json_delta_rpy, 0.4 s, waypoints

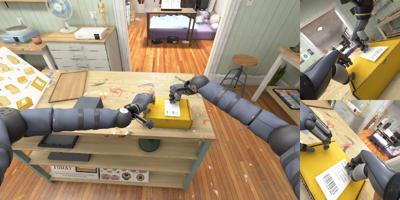R 682 -133 87, 5 9 -99, 93 36 8, 0, tips 14 44 120, 24 51 126, 2 51 124, -13 51 122, -28 53 109. L 640 -14 94, 49 -28 -83, -72 41 -56, 26, tips 15 -28 123, 21 -69 125, 4 -69 125, -12 -70 122, -27 -72 109. Base. Head -1 42. Camera 131 -1 592, 75 -1 -67, -2 -100 0

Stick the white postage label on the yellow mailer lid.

{"right": {"position": {"x": -49.1, "y": 2.7, "z": -7.8}, "rotation": {"roll": -0.1, "pitch": 0.7, "yaw": 0.0}, "thumb": {"thumb_x": 4.9, "thumb_y": 30.3, "thumb_z": -15.7}, "index": {"index_x": -2.8, "index_y": -17.2, "index_z": -8.8}, "middle": {"middle_x": 1.4, "middle_y": -6.3, "middle_z": -3.0}, "ring": {"ring_x": 0.0, "ring_y": 0.7, "ring_z": 0.1}, "little": {"little_x": 0.1, "little_y": 0.2, "little_z": 0.0}}, "left": {"position": {"x": 2.5, "y": -0.5, "z": -5.1}, "rotation": {"roll": 0.1, "pitch": 0.1, "yaw": 0.1}, "grip": 0.34, "thumb": {"thumb_x": 0.2, "thumb_y": 7.6, "thumb_z": 2.5}, "little": {"little_x": 0.0, "little_y": -0.2, "little_z": 0.0}}, "base": {"forward": 0.1, "left": 0.0, "turn_left": 0.0}}
